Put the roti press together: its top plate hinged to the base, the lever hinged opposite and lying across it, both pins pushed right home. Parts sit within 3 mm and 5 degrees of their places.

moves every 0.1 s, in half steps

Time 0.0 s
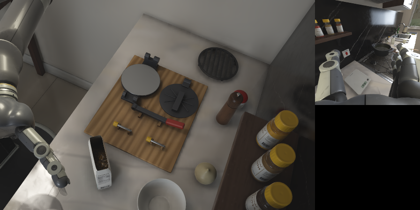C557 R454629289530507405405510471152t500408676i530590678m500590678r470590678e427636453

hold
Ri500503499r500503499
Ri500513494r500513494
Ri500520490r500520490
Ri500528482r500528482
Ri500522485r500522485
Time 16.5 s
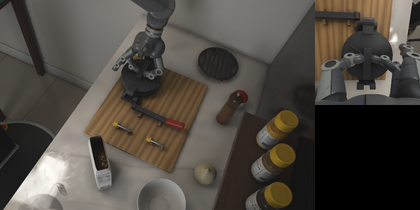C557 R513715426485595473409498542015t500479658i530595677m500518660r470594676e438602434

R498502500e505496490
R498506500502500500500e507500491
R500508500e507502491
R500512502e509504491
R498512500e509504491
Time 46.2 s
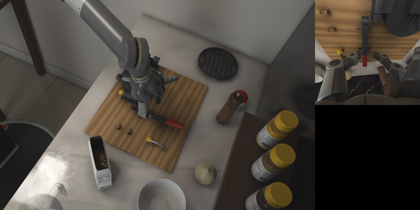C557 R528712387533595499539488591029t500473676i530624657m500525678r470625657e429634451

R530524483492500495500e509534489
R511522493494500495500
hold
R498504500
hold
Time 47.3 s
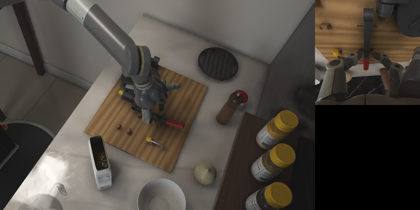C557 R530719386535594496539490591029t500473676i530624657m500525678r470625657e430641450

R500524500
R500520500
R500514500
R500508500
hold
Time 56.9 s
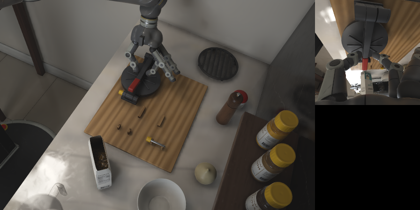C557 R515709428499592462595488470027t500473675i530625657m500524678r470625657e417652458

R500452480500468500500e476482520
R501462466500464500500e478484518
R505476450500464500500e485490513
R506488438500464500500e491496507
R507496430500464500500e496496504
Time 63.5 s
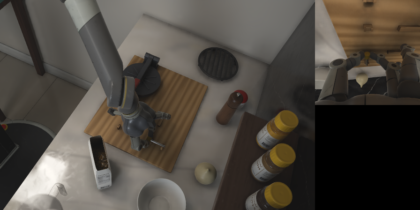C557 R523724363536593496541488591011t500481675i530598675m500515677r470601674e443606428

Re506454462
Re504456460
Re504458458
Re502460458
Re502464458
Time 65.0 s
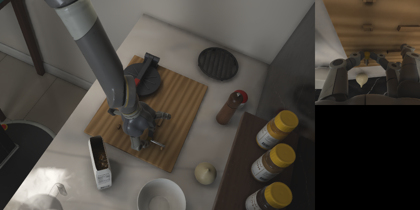C557 R523724363536593496540488591011t500481675i530598675m500515677r470601674e445581394

Re499490466
Re499490468
Re499492472
Re499494474
Re498496476
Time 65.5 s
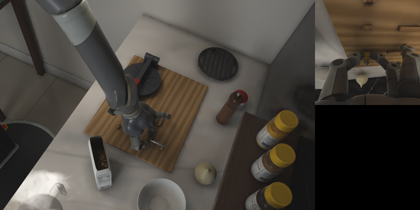C557 R523724363536593496541488591011t500481675i530598675m500515677r470601674e444579386

Re498496478
Re498496480
hold
Re498498482
hold
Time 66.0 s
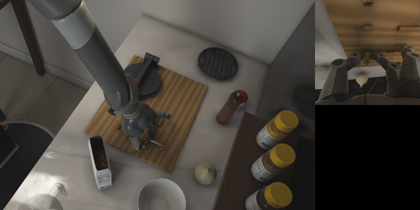C557 R523724363536593496540488591011t500481675i530598675m500515677r470601674e444578381

R500498498e498498482
Re498496482
hold
R500496500e497496490
R500486500
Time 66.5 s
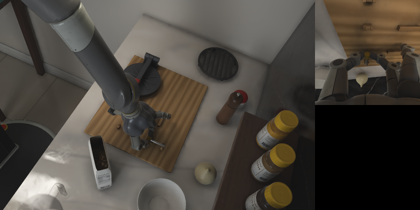C557 R523723363536593496540488591011t500481675i530598675m500515677r470601674e443577377

R500470500
R498448502
R495428512
R491416529
R487424555
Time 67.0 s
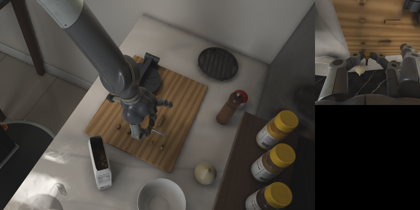C557 R521706367537593496540488591011t500481675i530598675m500515677r470601674e435567382

R480446580498502502500
R477472596
R474490606
R472500606
R472502604498500500500
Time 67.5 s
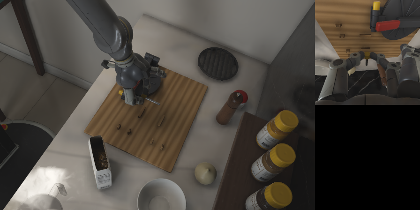C557 R514700394536593495541489590011t500481675i530598675m500515677r470601674e426561403

R474502606
R474502606498498502500
R474502604
R472502604e458516584
R472500604498500500500e454518584
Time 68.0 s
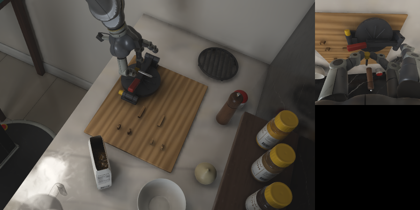C557 R508701420535593495541490591011t500481675i530598675m500515677r470601674e416564425

R472500606e455520574
R474502604e455522568
R474502602
R476508598
R482524585
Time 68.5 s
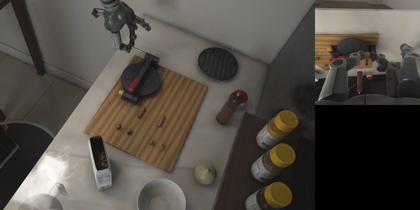C557 R500702451536593494541491591011t500481675i530598675m500515677r470601674e404570443

R494540562498500500500
R502554538
R506554521
R507540509
R504524502
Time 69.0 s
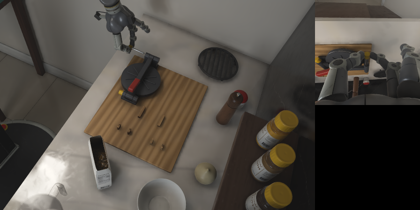C557 R500714459535593492541492591011t500481675i530598675m500515677r470601674e406581451

hold
hold
hold
hold
R504500496502500502500
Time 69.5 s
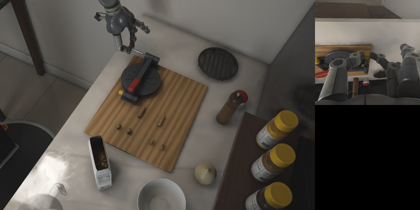C557 R500715459535593493541492591011t500481675i530598675m500515677r470601674e406582451

R509500495
R513500493
R513500493
R517500492
R523500488
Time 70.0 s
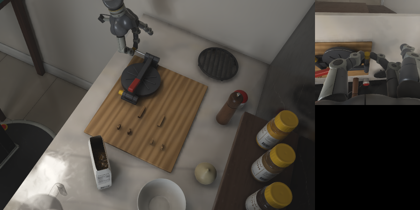C557 R504716457535594493541491591011t500481675i530598675m500515677r470601674e410582449

R527500487
R529500487e517510496
R529500487
R527498489
R521498488
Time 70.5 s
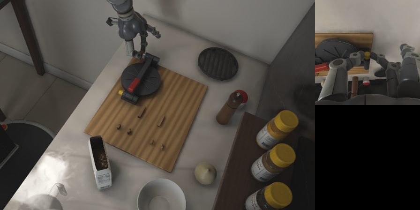C557 R512716454534594493541492591011t500481675i530598675m500515677r470601674e415585448

R515498491
R511500495
R511500495
hold
hold
R500500500
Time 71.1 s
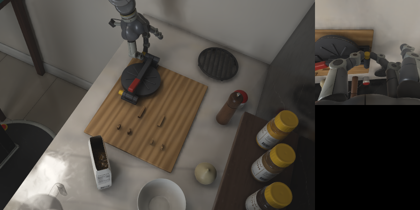C557 R514716453534594494541491591011t500481675i530598675m500515677r470601674e417586446

hold
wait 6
Rm500478490r500499500
Rt500508497m500489496
Rt500499500m500500501r500501500
R500500500t500498500m500501500r500501500
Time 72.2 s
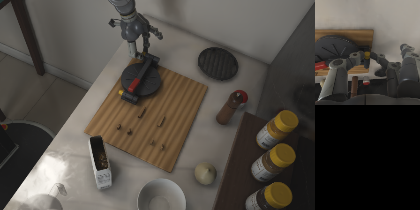C557 R514716453535594493541491591012t500480675i530598675m500516677r470600674e417586447

Rt500497500m500502500
Rt500497500m500503499
Rt500495500i500509495m500506500r500507495
Ri500515491m500506500r500515490
Rt500498500i500519487r500517488
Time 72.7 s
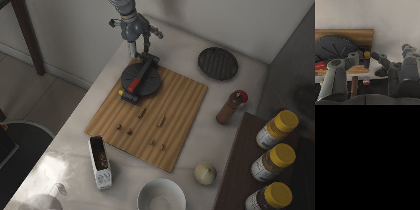C557 R514716453535594493541491591024t500475676i530605672m500522678r470607670e417586447

Ri500517488r500514490
Ri500512490r500510492
Ri500508494r500507494
hold
hold
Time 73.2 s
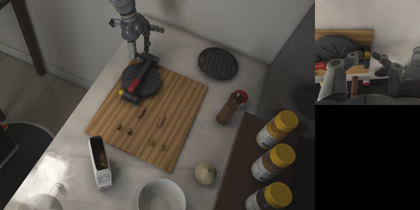C557 R514716453535594493541491591026t500474676i530624658m500524678r470624658e417586447

R502488496i500501499
R503476494t500495500m500505500
R497456494t500487500m500513500
R489438493t500479500m500521500
R473422491t500480500m500520500
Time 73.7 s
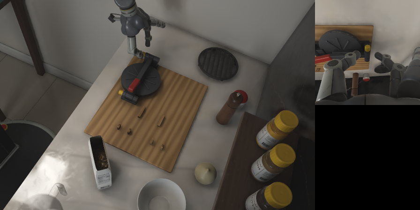C557 R514709452535594494541491591040t500467676i530625657m500531678r470624657e414579444

R461416488
R461422490t500492500
R467436491e455458490
R478456494
R488474497
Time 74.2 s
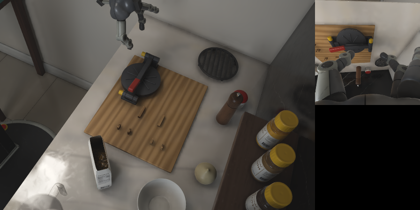C557 R505688450535593494540490591074t500450676i530625657m500548678r470624657e402565440

R494490497
hold
R500500500
hold
hold
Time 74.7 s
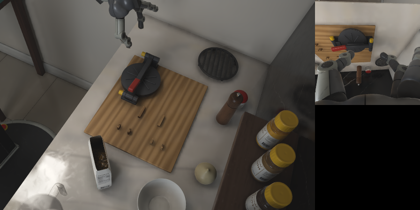C557 R504686449535594493541491591074t500450676i530625657m500548678r470624657e401564439

hold
hold
hold
hold
hold
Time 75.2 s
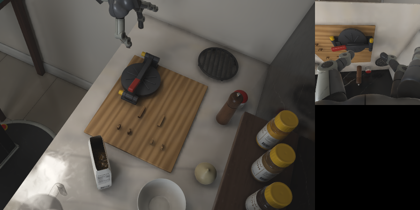C557 R504686449535594493541491591074t500450676i530625657m500548678r470624657e401564440

hold
hold
hold
hold
hold
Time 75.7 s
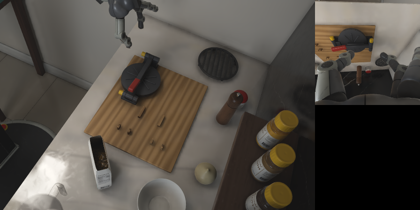C557 R504686449535594493541491591074t500450676i530625657m500548678r470624657e401564440

done
